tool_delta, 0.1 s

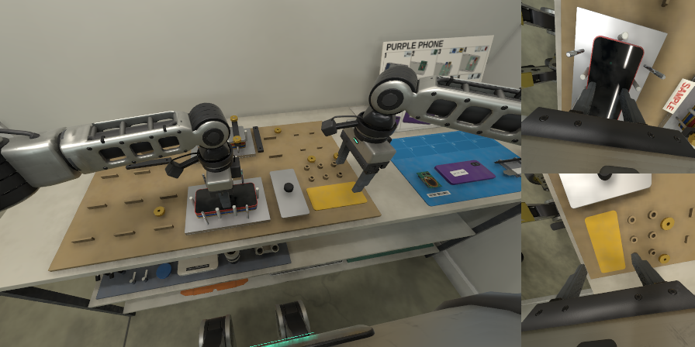R 217 367 311, 0 100 0, -17 0 99, 80. L -89 414 279, 0 100 0, -17 0 99, 44. Base. Head -10 50. Camera 476, 0 76 64, 100 0 0

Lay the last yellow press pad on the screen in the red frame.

R500500500 L501500501500500500499 B500500500
